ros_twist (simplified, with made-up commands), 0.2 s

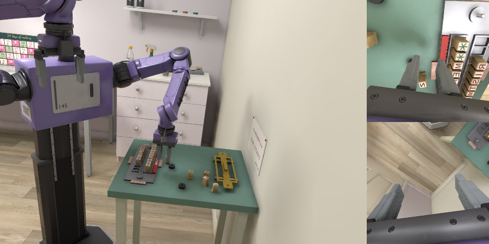R 392 -163 452, 0 0 -100, 0 100 0, 94. L 407 242 74, -4 4 -100, -84 -54 2, 31. Base. Camera 1153 -476 666, -63 68 -38, 71 70 10

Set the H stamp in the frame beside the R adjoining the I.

right_twist: {linear: {x: 0.000, y: 0.000, z: 0.000}, angular: {x: 0.00, y: 0.00, z: 0.00}}
right_gripper: {position: 0.094}
left_twist: {linear: {x: 0.217, y: 0.151, z: -0.002}, angular: {x: -0.10, y: -0.04, z: -0.39}}
left_gripper: {position: 0.031}
cmd_vel: {linear: {x: 0.000, y: 0.000}, angular: {z: 0.00}}
